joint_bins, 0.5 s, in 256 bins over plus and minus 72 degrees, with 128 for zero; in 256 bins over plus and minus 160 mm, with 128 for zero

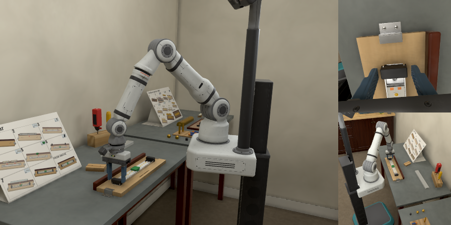R joints -39 43 110 -1 27 144, 448 318 47, 0 -1 -100, 97 -23 0, 57. Torso joints 609. Base. Camera 35 1494 587, 16 -97 -20, -98 -17 3

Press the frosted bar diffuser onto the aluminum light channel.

141 114 132 128 138 115 152 128 128 128 128
